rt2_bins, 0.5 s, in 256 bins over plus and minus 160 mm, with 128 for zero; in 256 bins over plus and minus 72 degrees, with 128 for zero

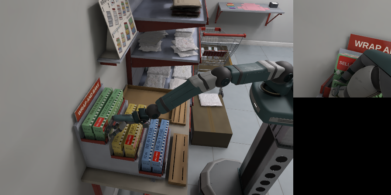R 856 387 1108, 48 55 -68, 85 -8 53, 0, tips 15 39 125, 16 55 126, 7 45 62. Base. Camera 555 987 1845, 15 -77 -62, -98 -19 -1

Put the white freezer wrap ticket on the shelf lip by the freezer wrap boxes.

0 128 128 132 128 128 128 255 128 128 128 128 128 128 128 128 128 128 128 128
